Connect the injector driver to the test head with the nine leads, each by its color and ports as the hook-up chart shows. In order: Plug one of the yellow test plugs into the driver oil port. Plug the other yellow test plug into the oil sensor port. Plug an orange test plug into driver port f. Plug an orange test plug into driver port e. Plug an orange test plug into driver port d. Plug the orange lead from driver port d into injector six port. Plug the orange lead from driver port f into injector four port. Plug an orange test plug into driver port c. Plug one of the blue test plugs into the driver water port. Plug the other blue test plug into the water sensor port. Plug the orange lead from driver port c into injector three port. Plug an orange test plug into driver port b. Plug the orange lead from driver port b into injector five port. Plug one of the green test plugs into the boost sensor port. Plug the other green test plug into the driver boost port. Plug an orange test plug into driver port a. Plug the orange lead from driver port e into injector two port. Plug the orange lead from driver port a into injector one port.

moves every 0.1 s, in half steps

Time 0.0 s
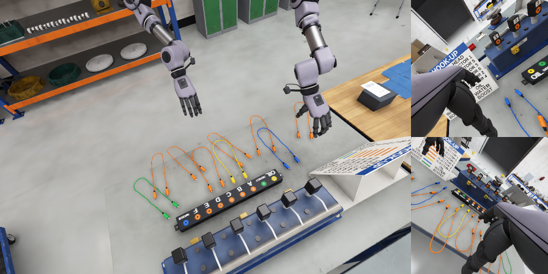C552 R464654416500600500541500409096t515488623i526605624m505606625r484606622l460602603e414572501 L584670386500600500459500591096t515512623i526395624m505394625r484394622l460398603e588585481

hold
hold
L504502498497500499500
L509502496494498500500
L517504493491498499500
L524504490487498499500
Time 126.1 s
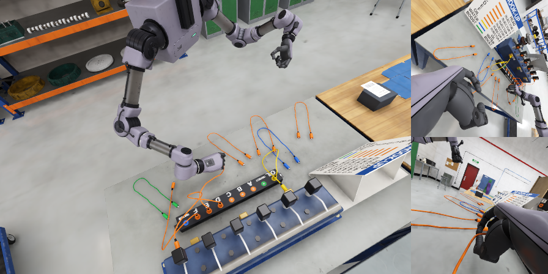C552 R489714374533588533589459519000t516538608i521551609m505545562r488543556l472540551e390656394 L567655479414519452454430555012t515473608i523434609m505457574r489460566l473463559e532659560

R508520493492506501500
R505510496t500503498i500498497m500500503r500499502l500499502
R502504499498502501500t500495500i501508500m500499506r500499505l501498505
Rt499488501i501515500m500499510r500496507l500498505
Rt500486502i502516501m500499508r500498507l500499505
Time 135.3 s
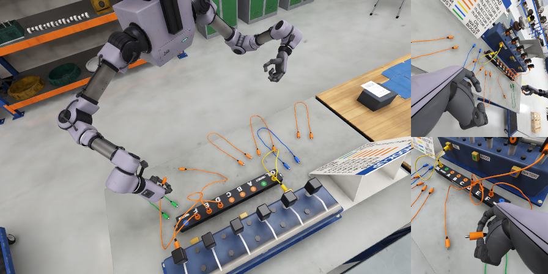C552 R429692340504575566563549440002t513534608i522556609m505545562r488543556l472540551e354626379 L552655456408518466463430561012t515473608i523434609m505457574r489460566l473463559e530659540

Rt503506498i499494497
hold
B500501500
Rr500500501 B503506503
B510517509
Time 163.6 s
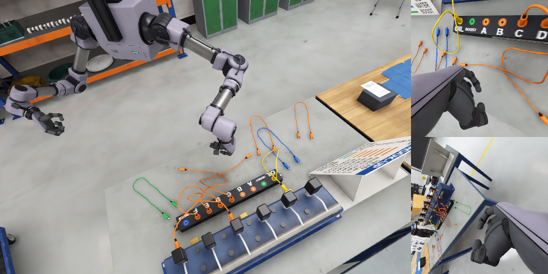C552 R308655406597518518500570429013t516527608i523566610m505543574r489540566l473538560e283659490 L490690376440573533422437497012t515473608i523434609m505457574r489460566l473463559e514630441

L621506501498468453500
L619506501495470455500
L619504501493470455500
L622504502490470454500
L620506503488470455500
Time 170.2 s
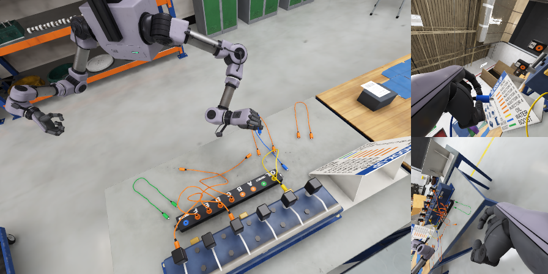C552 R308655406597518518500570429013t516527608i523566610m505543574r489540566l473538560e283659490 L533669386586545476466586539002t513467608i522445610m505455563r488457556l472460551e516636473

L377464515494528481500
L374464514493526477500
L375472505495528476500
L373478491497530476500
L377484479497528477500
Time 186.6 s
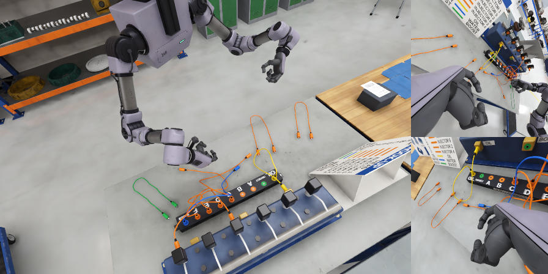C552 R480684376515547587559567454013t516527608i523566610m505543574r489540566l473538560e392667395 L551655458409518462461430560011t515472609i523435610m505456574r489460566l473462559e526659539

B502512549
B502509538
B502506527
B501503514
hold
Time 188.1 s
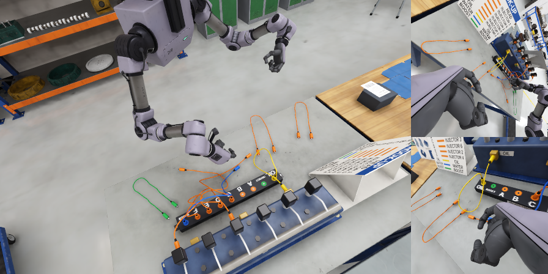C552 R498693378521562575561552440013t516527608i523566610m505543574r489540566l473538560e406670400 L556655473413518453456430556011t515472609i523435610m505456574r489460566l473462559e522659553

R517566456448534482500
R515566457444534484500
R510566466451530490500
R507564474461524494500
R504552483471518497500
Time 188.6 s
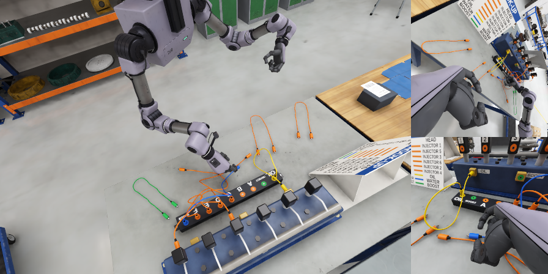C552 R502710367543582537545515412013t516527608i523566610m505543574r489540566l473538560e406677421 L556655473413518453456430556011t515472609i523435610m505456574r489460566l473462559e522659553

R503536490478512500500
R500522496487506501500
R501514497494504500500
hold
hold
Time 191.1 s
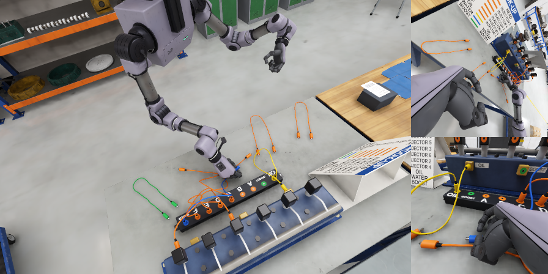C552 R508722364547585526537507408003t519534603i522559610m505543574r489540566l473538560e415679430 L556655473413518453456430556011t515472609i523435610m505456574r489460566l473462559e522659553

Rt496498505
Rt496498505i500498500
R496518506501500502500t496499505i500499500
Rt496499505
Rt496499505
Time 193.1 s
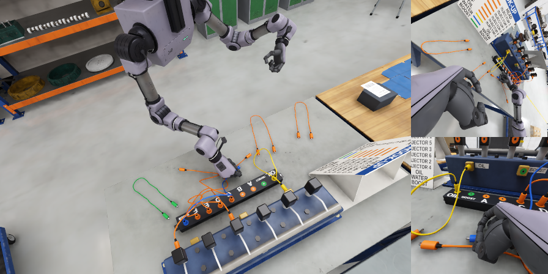C552 R509722364547585525537507407000t520540602i521553608m505543567r489541560l473538555e415679430 L557655473413518453456430556011t515472609i523435610m505456574r489460566l473462559e522659553

Rt496488505i501512501m500500507r500499506l500499505
Ri501511501m500500506r500500505
Rt495488507r500500503l500500502
Rt494488507
Rt493487508
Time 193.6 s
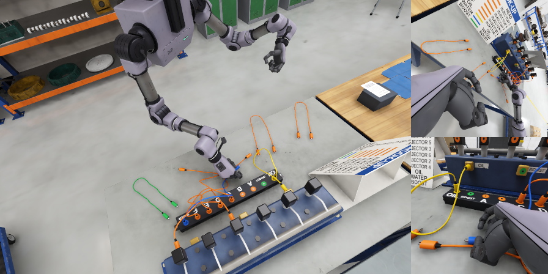C552 R508722364546585525537507407009t519531604i523566609m505543574r489540566l473538559e415679430 L556655473413518453456430556011t515472609i523435610m505456574r489460566l473462559e522659553

R495518509t492488508
R489508509t492489508
R483498511
R480488508t494494505
R483472500t502505499
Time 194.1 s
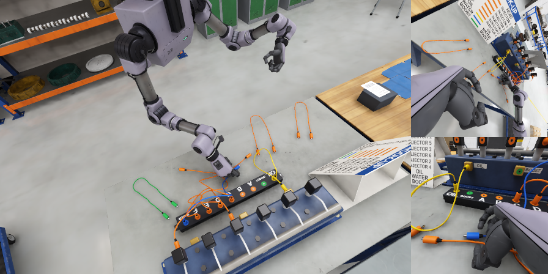C552 R505719366546585526537508408021t511519612i523566609m505543574r489540566l473538559e413679430 L556655473413518453456430556011t515472609i523435610m505456574r489460566l473462559e522659554

R482468499t504508497
R481472501t504507497
R488484503
Rt501502499
hold
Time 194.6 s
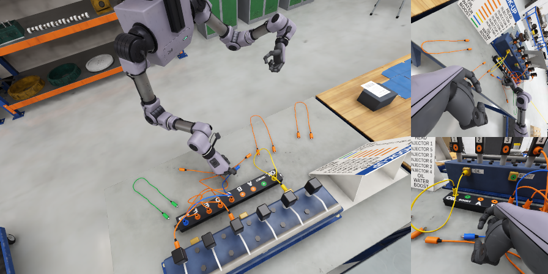C552 R502715366546585526537508408013t515527609i523566609m505543574r489540566l473538559e409679430 L556655473413518453456430556011t515472609i523435610m505456574r489460566l473462559e522659554

hold
R513510499497498503500
R526520500495494509500
R534522504493492509500
R529522503493492509500
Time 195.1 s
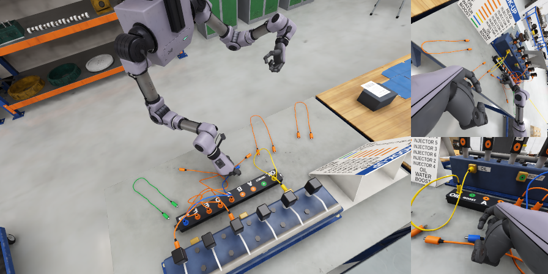C552 R507719366540588524541506409012t515528608i523566609m505543574r489540566l473538559e415679431 L556655473413518453456430556011t515472609i523435610m505456574r489460566l473462559e522659553

R516524502494494507500
R506522500
R503516497
R505508491
R511504485
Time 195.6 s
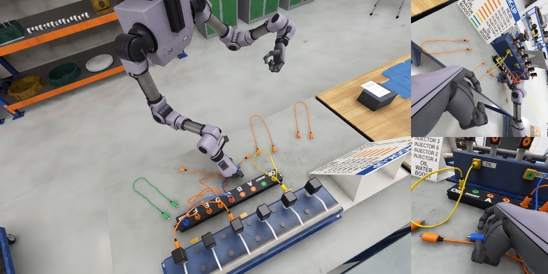C552 R509723365538590523542505410012t515528608i523566609m505543574r489540566l473538559e419679430 L556655473413518453456430556011t515472609i523435610m505456574r489460566l473462559e522659553

R514500481
R516500481
R515500483
R509500490
hold
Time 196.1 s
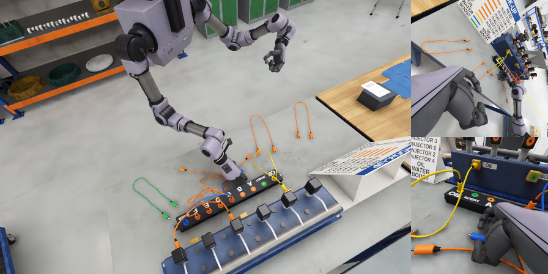C552 R513723361538590523542506410012t515528608i523566609m505543574r489540566l473538559e423678427 L556655473413518453456430556011t515472609i523435610m505456574r489460566l473462559e522659553

R496498502
R495498504
R497498503
hold
hold
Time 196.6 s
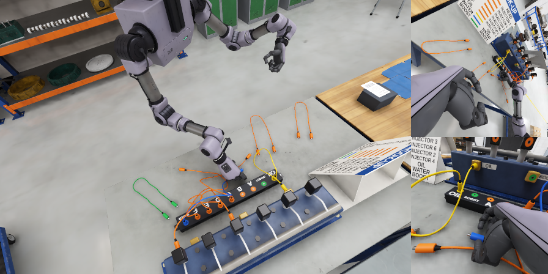C552 R512722362538590523542505410012t515528608i523566609m505543574r489540566l473538559e422678427 L556655473413518453456430556011t515472609i523435610m505456574r489460566l473462559e522659553

hold
R498502501500512500500
R496504502500524500500
R494506502500528500500
R496504502500526500500
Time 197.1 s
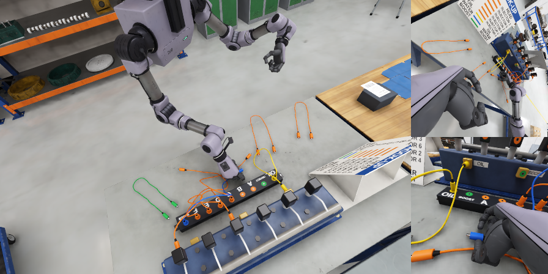C552 R511723361541589517528506404012t515528608i523566609m505543574r489540566l473538559e423678431 L556655473413518453456430556011t515472609i523435610m505456574r489460566l473462559e522659553

R497506499500516500500
R500506500500506500500
R500506500
hold
hold
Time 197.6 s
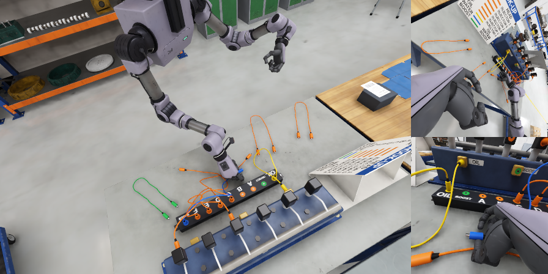C552 R511724361542589515523506403012t515527608i523566609m505543574r489540566l473538559e424678433 L556655473413518453456430556011t515472609i523435610m505456574r489460566l473462559e522659553

Ri500499500
Rt500504500i499495500
hold
Ri499495500
Rt500503500i500495500
Ri500495500
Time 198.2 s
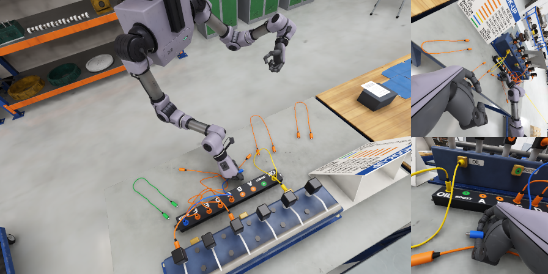C552 R511724361542589515523506403005t516531608i522559609m505543574r489540566l473538559e424678433 L556655473413518453456430556011t515472609i523435610m505456574r489460566l473462559e522659553

Rt500503500
Rt500503499i500496498
Rt501512495i499489493m500500498r500500497l500500498
Rt502519491i498482488m500500497
Rt503521489i499481487m500500497r500500497l500500497
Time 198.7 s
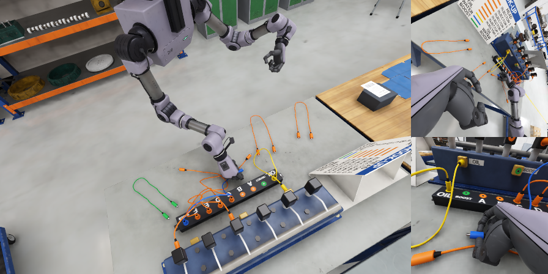C552 R511724361542589515523506403002t515532608i522555608m505543572r489540564l473538558e424678433 L556655473413518453456430556011t515472609i523435610m505456574r489460566l473462559e522659553

Rm500500497r500500497
Rm500500497r500500497l500500498
Rm500500497r500500497l500500498
Rt504521490m500500497r500500497l500500498
R497498499
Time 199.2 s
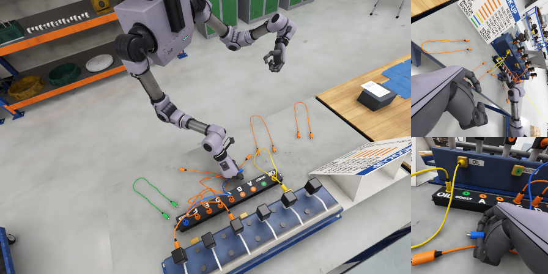C552 R511724361542589515523506403001t514533608i522555608m505544567r489540559l473538554e424678433 L556655473413518453456430556011t515472609i523435610m505456574r489460566l473462559e522659553

R496474500t504520490i499482489m500500497r500501497l500501498
R492444497
R477412492506506500500t505515493i499486492m500500497l500501498
R456400488516518502500t504510496i499490495m500500497r500501498l500501498
R425412481525532509500m500501498
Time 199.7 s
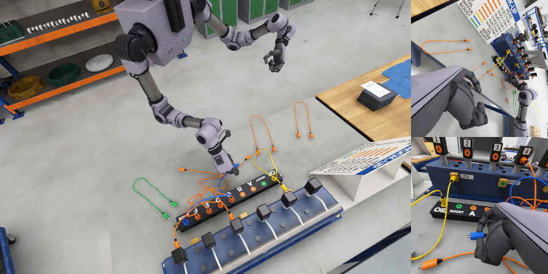C552 R504705360543589518514513402001t512533608i522555609m505544563r488541556l472539551e421678430 L556655473413518453456430556011t515472609i523435610m505456574r489460566l473462559e522659554

R401436473531542518500t504512495i499489494r500502499l500501499
R390462463526542528500i499489493m500501500
R386476453519540536500t504513494i499488493
R389480446509536537500t504512494i499489493
R395474439502532536500t504511495i499490494
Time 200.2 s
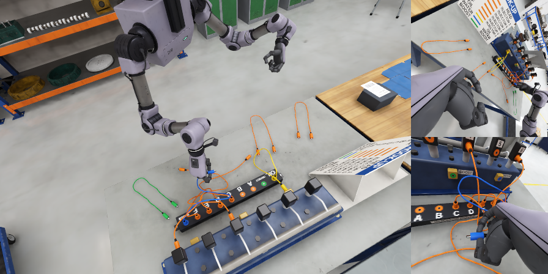C552 R474696348525595519472526407002t512533608i522555609m505545563r488543555l472540551e410675412 L556655473413518453456430556011t515472609i523435610m505456574r489460566l473462559e522659554

R401466432495532530500
R407462425486530523500
R406460422480528519500
R408458421478528515500
R420454420476532505500
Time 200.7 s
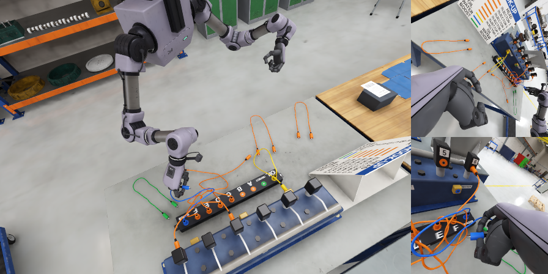C552 R450686327511599500445506417002t512533608i522555609m505545563r488543555l472540551e394664393 L556655473413518453456430556011t515472609i523435610m505456574r489460566l473462559e522659554

R440450416474540493500
R481456415483550474500
R520466416494558457500
R537484427505562453500
R536506440514566454500
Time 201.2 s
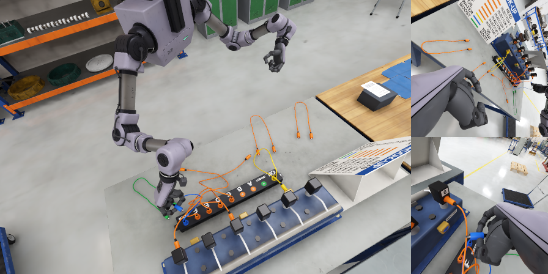C552 R451678306535592482415524453002t513533608i522555609m505545563r488543555l472540551e394653379 L556655473413518453456430556011t515472609i523435610m505456574r489460566l473462559e522659554

R530532458522566459500
R528552469526564463500
R522572480524548473500
R514582486517530484500
R506572489
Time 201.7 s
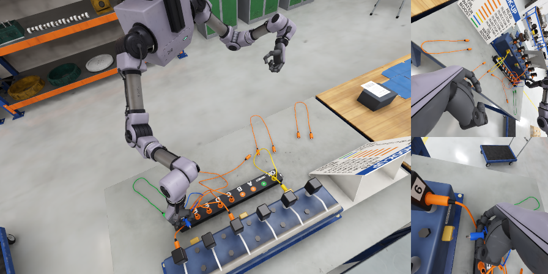C552 R457694298550585481414550500002t513533608i522555609m505545563r488543555l472540551e409652375 L556655473413518453456430556011t515472609i523435610m505456574r489460566l473462559e522659553

R505550491500500500500
R502528495497496503500
R500516500
R501508502
R499506503498498501500
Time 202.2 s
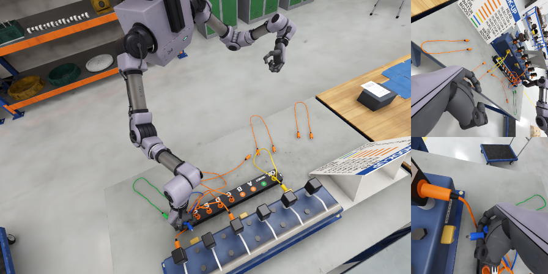C552 R458699297549585481413549498002t513533608i522555609m505545563r488543555l472540551e413654377 L556655473413518453456430556011t515472609i523435610m505456574r489460566l473462559e522659553

Rt504512495i499489494
hold
hold
R504502494498506501500
R507502484497512499500
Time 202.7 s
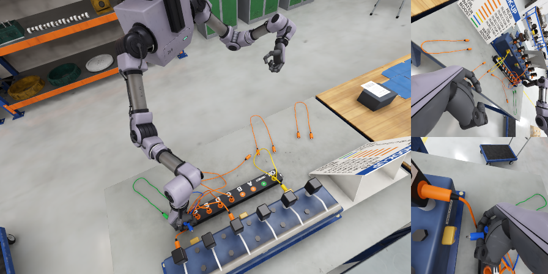C552 R458699296548585478413549500002t512533608i522555609m505545563r488543555l472540551e414654377 L556655473413518453456430556011t515472609i523435610m505456574r489460566l473462559e522659553

R510502481496514500500
R510502481496514500500
R508500484498510501500
R506500487t505514494i499487493r500500501
R506498487503506501500t506521489i499482487
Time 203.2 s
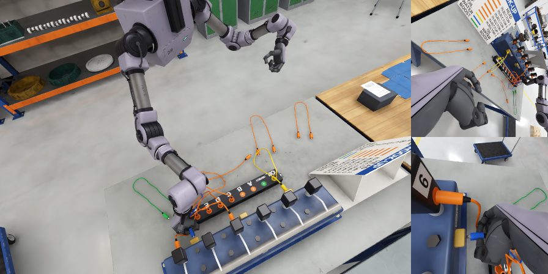C552 R460700291546585473413549507002t512533609i522555610m505545563r488543556l472540551e421652376 L556655473413518453456430556011t515472609i523435610m505456574r489460566l473462559e522659554

R506498487505512502500t506522488i498480486
R509496485505514502500t506522488
R510494483505514502500t507522488
R511494480505514502500
R513492480506514504500
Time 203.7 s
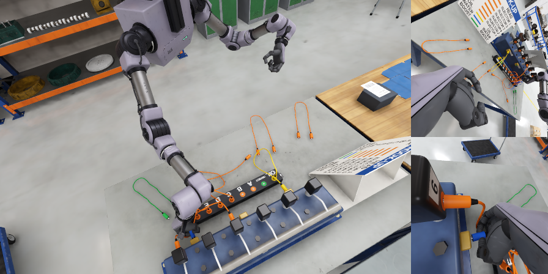C552 R460700289540587473414546521000t508536607i522555610m505545563r488543556l472540551e431646373 L556656474413518453456430556011t515472609i523435610m505456574r489460566l473462559e522659553

R516492481
R516490481500504500500
hold
R510494487
hold
hold
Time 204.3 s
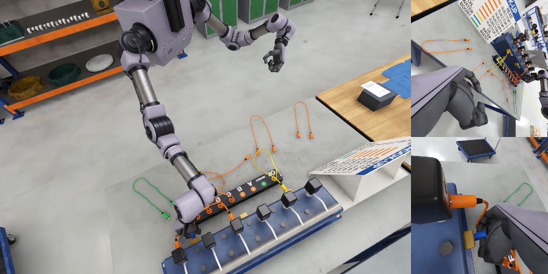C552 R461699288538588473414545525000t508537607i522555610m505545563r488543556l472540551e436642371 L556656474413518453456430556011t515472609i523435610m505456574r489460566l473462559e522659553

R502498495491484495500t510518490
R497502503484470493500t510512494i499486490m500500502r500499502l500500502
R496502506488476496500t507500500i500499497m500499506r500499505l501498505
R500502504497490497500t506492502i501509500m500497509r500497507l500499506
R500500504t504492502i501511500m500499508r500498507l500499505
